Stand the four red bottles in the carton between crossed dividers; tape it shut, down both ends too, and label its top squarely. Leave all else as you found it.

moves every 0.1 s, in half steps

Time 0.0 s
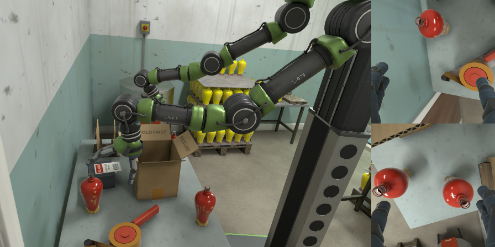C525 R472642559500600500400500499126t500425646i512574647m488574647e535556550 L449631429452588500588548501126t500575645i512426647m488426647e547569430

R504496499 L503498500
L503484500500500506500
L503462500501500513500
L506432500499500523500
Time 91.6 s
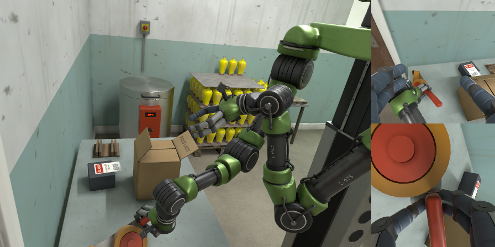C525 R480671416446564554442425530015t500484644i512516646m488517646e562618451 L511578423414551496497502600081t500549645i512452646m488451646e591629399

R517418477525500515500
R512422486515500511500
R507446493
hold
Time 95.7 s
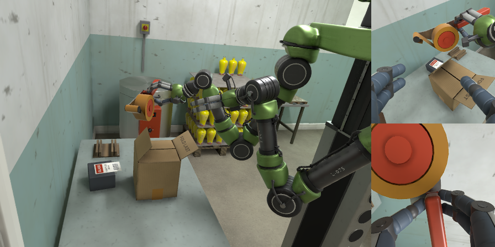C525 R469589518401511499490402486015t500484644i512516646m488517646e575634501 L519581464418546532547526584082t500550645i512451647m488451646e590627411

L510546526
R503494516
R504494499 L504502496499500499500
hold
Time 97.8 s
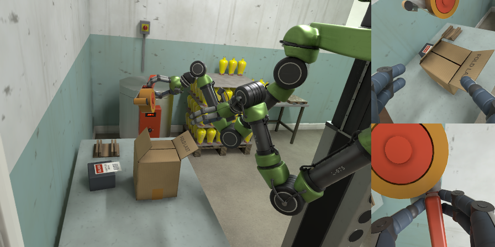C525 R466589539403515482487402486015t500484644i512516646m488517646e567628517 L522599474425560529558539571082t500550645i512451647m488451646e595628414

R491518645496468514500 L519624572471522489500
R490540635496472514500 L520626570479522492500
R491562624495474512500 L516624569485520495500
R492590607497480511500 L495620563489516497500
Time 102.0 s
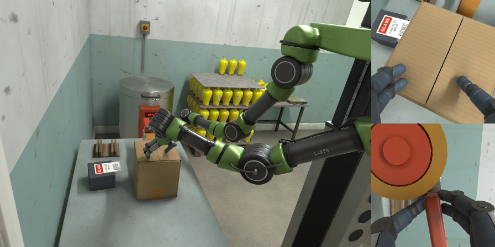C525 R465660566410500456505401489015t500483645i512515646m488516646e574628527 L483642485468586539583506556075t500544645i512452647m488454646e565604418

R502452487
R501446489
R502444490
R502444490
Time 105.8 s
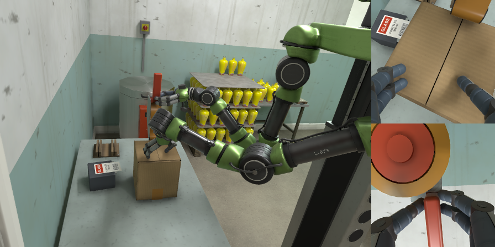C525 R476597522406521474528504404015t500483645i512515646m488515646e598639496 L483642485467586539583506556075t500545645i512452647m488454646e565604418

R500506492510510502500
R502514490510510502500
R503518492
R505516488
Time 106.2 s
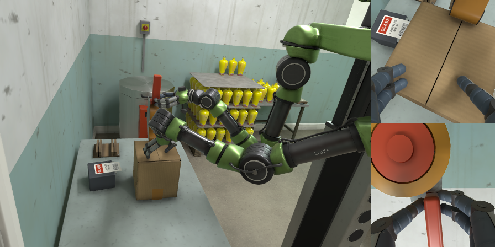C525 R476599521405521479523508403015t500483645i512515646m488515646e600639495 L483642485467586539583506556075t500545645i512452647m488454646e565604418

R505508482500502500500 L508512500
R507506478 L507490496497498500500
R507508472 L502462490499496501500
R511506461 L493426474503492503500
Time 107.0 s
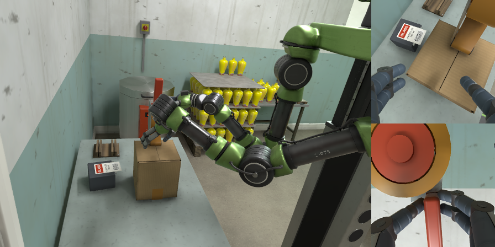C525 R479600509404520480522509403015t500482645i512515646m488515645e606639494 L479624477462584538577506563082t500550645i512451647m488451646e563604414

R520506423506500500500 L469376433510482505500
R520506423 L471376435510482505500
R520506423506498500500 L471378435510480505500
R521506422 L471376435510480505500
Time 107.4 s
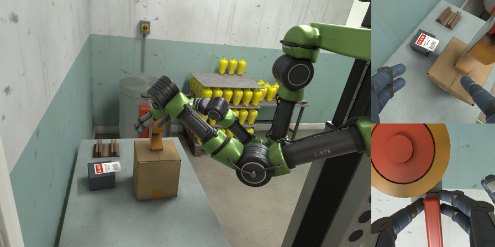C525 R482600497404520481522511403015t500482645i512515646m488515645e610639494 L474604466456581538570505571082t500550645i512451647m488450646e558600410

R521506422504498499500 L471376435510480505500
R521506422504500499500 L469376433510482505500
R520506420506500500500 L471378435508482506500
R521506419510500502500 L472382436508482506500
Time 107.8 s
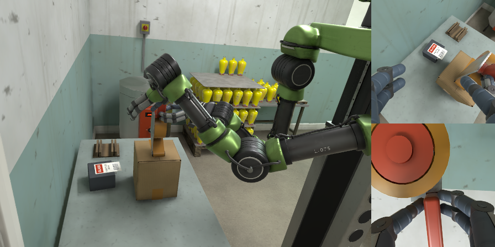C525 R485600485404520481522513403015t500482645i512515646m488515645e612639496 L469584455450578537562502579082t500550645i512451647m488450646e552593405

R521506419515500502500 L473388441508482506500
R520506423518500502500 L479406449507484505500
R518506433518500502500 L484426461506488503500
R512506454 L491456475
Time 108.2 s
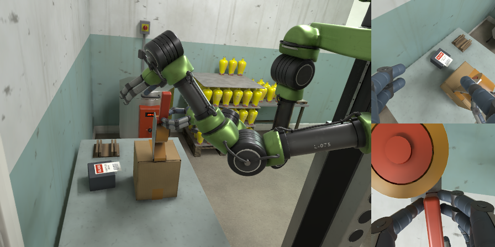C525 R488600472403520483521522405015t500482645i512515646m488515645e611639497 L465567447444575535554501584082t500550645i512451647m488450646e548585402

hold
R505496490 L502492496
R504496496501498501500
hold
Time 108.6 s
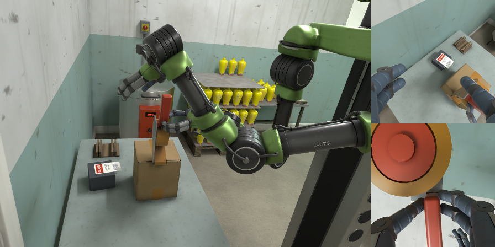C525 R488601469403520483521525405015t500482645i512515646m488515645e611639497 L464565445444575535553500585082t500550645i512451647m488450646e547583401

hold
hold
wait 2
R504500499 L504500499
hold
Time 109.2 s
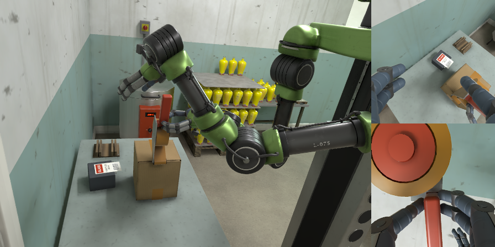C525 R488601469404520483522525406015t500482645i512515646m488515645e611639497 L464565445444575535553500585082t500550645i512451647m488450646e547583401

hold
L503498500
Rt500530485i500476488m500477489
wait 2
R506498486510500502500 L496516517500494494500t500499500i500501500m500502500
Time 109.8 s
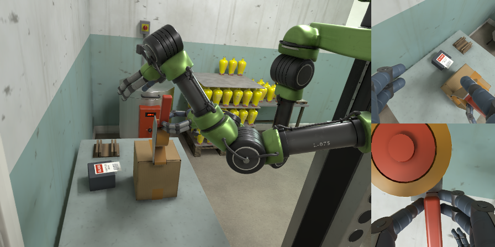C525 R489601469404520483522525406015t500483645i512515646m488515645e611639497 L464565446444575535553500585082t500550645i512451647m488450646e547583401

R510498472520500504500 L488534535501488486500
R514502455531502507500 L477558561500480476500
R517506444539502511500 L470574578500476470500
R517510436545500511500 L467584589499472466500
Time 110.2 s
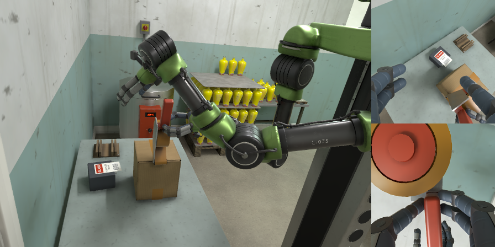C525 R490602464403519486520538410015t500483645i512515646m488515645e611639498 L460573453449581531545495589081t500549645i512452647m488452646e547582406

R519516432548500511500 L468592593498470464500
R519520432548500511500 L477594591498468464500
R519524432548500511500 L487598587498466464500
R519528434549500512500 L503600581496466466500
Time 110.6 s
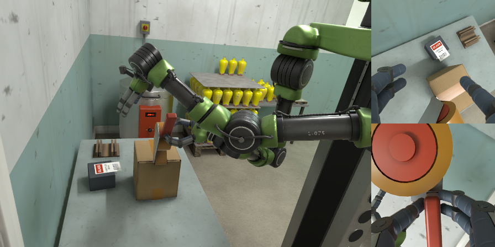C525 R493605453402517492517561422015t500483645i512516646m488515645e609639498 L455588468463590522528488595081t500549645i512452647m488452646e547575415

R517534436549498512500 L516602577495466467500
R519540437549498512500 L529606571493466468500
R517546439549498512500 L543606566492466467500
R517552441549500512500 L559606557492468470500
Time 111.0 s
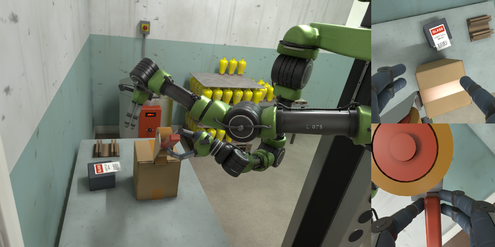C525 R495611443401512495512580442015t500483645i512516646m488515645e609639498 L459606480478597513506488599080t500549645i512452647m488452646e549571422

R516556446549500512500 L573606548490468471500
R514560450548500511500 L586604538490470477500
R514562453548498511500 L593598532488470478500
R514566455548498511500 L595596528490472480500
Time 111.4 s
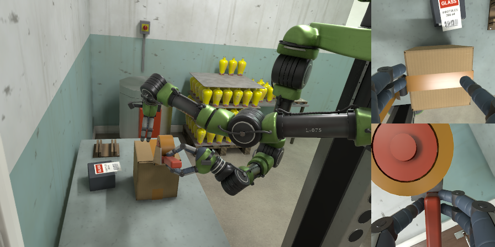C525 R497621435400506498507593465015t500483645i512516646m488515645e608639498 L471623488491599505488494599080t500549645i512452647m488452646e555581428

R515572460549498512500 L591594523490474482500
R512574465548498511500 L567590518494482487500
R509574471545500511500 L542580508495490491500
R507562478538500509500 L518560502
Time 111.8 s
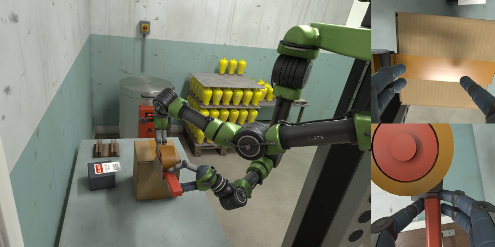C525 R499633429400500498501599490015t500483645i512516646m488515645e607639497 L483638491500600499476500597080t500549645i512452647m488452646e561591430

R505548485528500507500 L507542499
R505528490518500505500 L503522497
L503510497
hold
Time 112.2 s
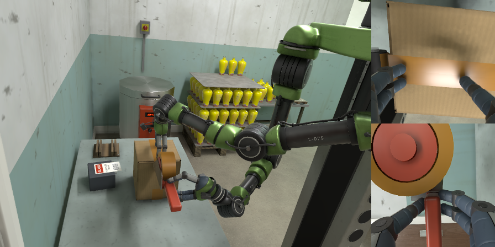C525 R499640427400497498497600502015t500483645i512516646m488515645e606639495 L484643491500600499476501597080t500549645i512452646m488452646e562591430

hold
hold
hold
R501506504504498499500 L503506497
R502512511506496500500 L503504497m500500501
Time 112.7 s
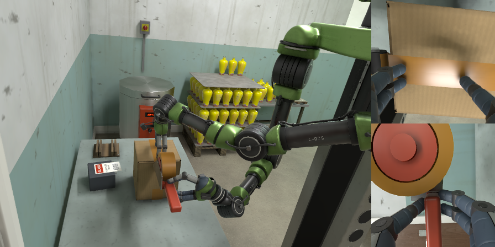C525 R499640427400498497497600503015t500483645i512516646m488515645e606639496 L484643491500600499476501597080t500549645i512452646m488452646e562591430

R501512516506496500500
R499510517
R499512511
R500522508t500529485i500474487m500478490
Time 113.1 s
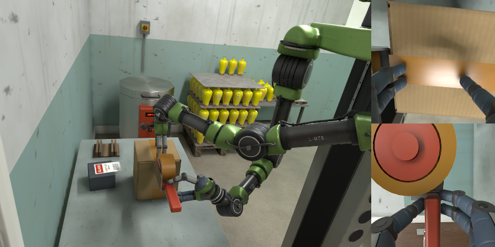C525 R499643429400498495497600504016t500483645i512517646m488515645e607639497 L484643491500600499475501597080t500550645i512452647m488453647e562591430

R500532508 Lt500500501m500499500
R501536507
R500536506 Lm500498500
R500536506
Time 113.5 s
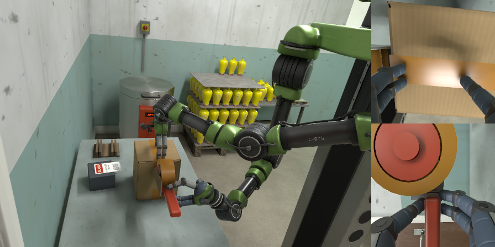C525 R499648429400497495497600503016t500483645i512517646m488515645e607639496 L484643491500600500475500597080t500550646i512452647m488453647e562591430

R500536506 Lt500499500
R500534506 Lm500498500
R500524506 Lt500499500
hold
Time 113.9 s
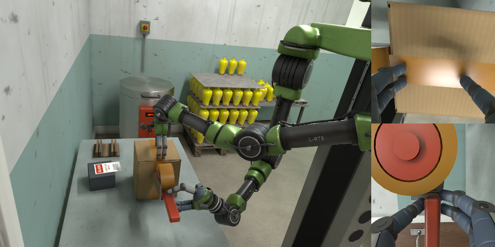C525 R499654430400497495497600503016t500483645i512517646m488515645e605639494 L484643491500600500475500597080t500550646i512452647m488453647e562591430

Lm500498500
Lt500499500
hold
Lm500497500
R501488501497500500500 Lt500498500
R502472496490500498500
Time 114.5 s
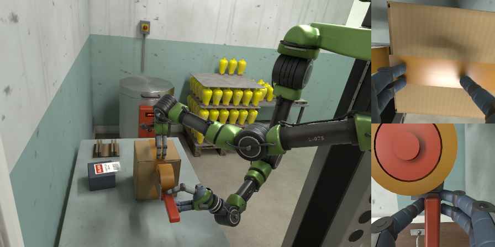C525 R499653430400498495498600502016t500483645i512517646m488515645e605639494 L484643491500600500475501597080t500549646i512452647m488452647e562591430

R505452488480500496500 L503492497
R507434475473500494500 L503470494
R509430465465500494500 L497440481500498500500t500499500m500499500
R508436464459504496500 L485412462501494501500t500501500m500501500
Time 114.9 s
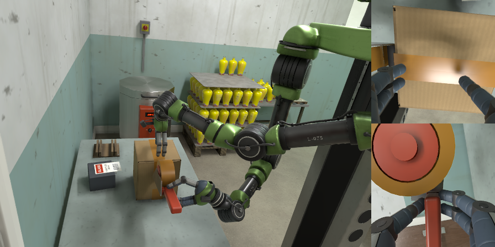C525 R500644426400501496501599485016t500483645i512516645m488515645e605640494 L483638490500600499475501597080t500548646i512452647m488450647e562591430

R504454469456510499500 L475398442500490500500m500502500
R498474477455514503500 L467396430500488500500
R491488484454518506500 L461396424500486500500
R489496488456520508500 L460398420500486500500
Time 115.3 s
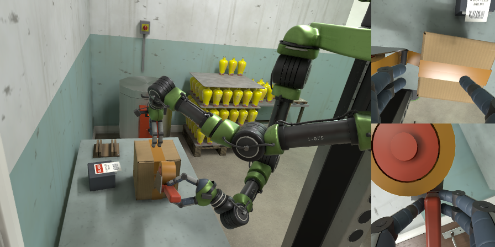C525 R499640423400499503498592460016t500483645i512516645m488515645e600639487 L477622479500600500468500595080t500549646i512452647m488452647e558589426

R491496490456522508500 L460398420500486500500
R491496490456520508500 L462398419500486500500
R491496490454520506500 L462398419500486500500
R491496490454520506500 L462398419499486501500
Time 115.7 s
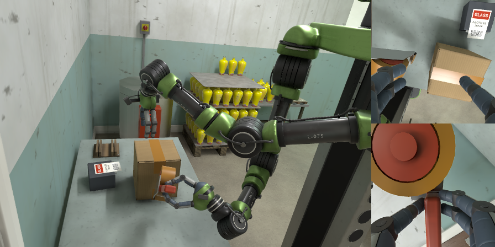C525 R497640422401498515489578438016t500483645i512516645m488515646e594637476 L471605466500600500461500592080t500549646i512452647m488452647e552583421

R489496491454520506500 L462400422497486500500
R489496491456520505500 L464404425497486500500
R489496491455514503500 L468416435500488500500
R489496491455504500500 L476432446500490500500
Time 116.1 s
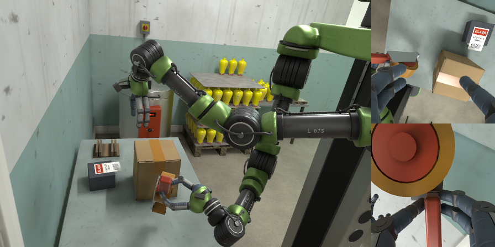C525 R495640420403501525480559421015t500483645i512516645m488515646e589634467 L464591454500600499454501589080t500549646i512452647m488452647e547574416

R489496494453494499500 L485454465
R490496495452488498500 L494474481500496500500
R489496497452488498500
R490494495450490499500
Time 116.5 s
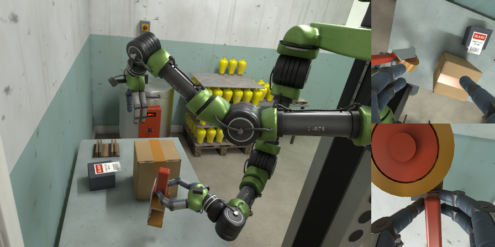C525 R493640419402509518486535407015t500483645i512516645m488515646e589634467 L463586451501600499452501588080t500549646i512452647m488452647e545570414

R490494495450494499500
R492494494450498499500
R492496494450500499500
R492496494449502500500
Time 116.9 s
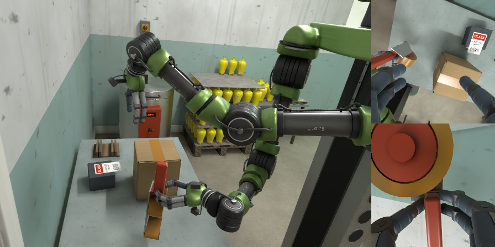C525 R491640418402514514487508401015t500483645i512516645m488515646e589634467 L462586451501600499452501588080t500549646i512452647m488452647e545570414

R492496494449504500500i500475489
R492496494449506500500
R492498494450508502500
R493500495452510500500
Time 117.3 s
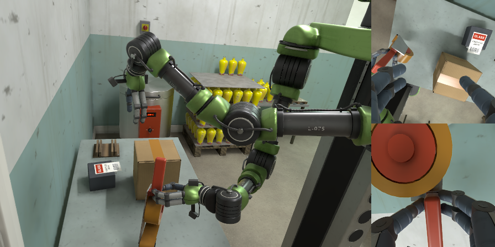C525 R489640417402518512484479404015t500483645i512516645m488515646e587634466 L462586451501600499452501588080t500549646i512452647m488452647e545570414

R493502495452512500500
R493502495452514500500
R493504495452516500500
R495504494452518500500
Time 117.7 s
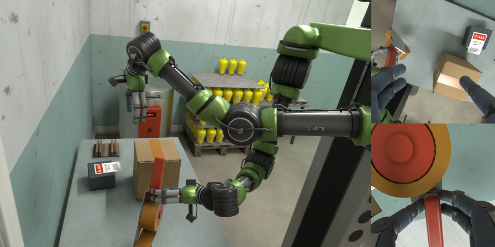C525 R488641417403521515477454414015t500483645i512515645m488515646e586633465 L462586451501600499452501588080t500549646i512452647m488452647e545570414

R495506494452520500500
R495506494453520502500
R493506495460518501500
hold
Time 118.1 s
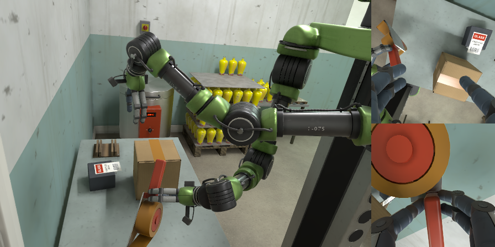C525 R486643416405525520468434431015t500483645i512515645m488516646e583632463 L462586451501600499452501588080t500549646i512452647m488452647e545570414

hold
hold
R503496500497500500500
hold
